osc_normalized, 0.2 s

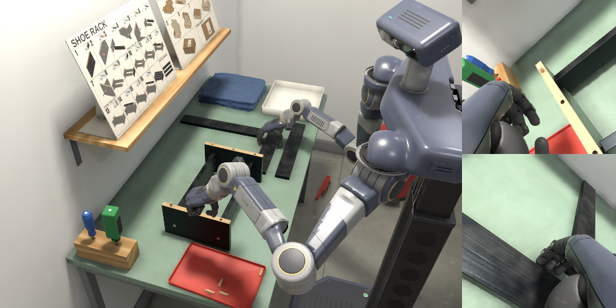R 465 -426 14, 0 0 -100, 100 -1 0, 71, tips 15 4 124, 21 90 125, 4 90 125, -13 92 122, -28 94 107. L 539 208 181, -4 0 -100, -99 10 4, 7, tips 17 -31 107, 18 -63 108, 6 -43 74, -10 -40 66, -21 -39 60. Base. Camera 205 1004 1093, 23 -75 -62, -95 -30 0

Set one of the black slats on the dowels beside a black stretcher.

[0.000, 0.000, 0.000, 0.000, 0.000, 0.000, -0.29, 0.001, 0.030, 0.000, 0.000, -0.022, 0.000, 0.000, -0.023, 0.000, 0.000, -0.022, 0.000, 0.000, -0.021, 0.010, 0.000, 0.000, 0.000, 0.000, 0.000, 0.000, 0.84, 0.000, 0.000, 0.000, 0.000, 0.000, 0.000, 0.000, 0.000, 0.000, 0.000, 0.000, 0.000, 0.000, 0.000, 0.000, 0.000, 0.000, 0.000]
